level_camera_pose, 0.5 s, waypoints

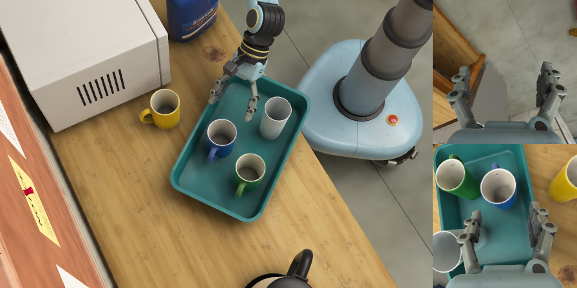R 94 1145 529, -27 78 -56, -82 12 56, 77. L 802 1112 349, 0 100 0, 99 0 -12, 104. Camera 2028, 5 93 36, 100 -5 0
R524786382473578444418512556077 L701778337500600500599500488104

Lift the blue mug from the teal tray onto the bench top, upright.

R521801371471578444420512559077
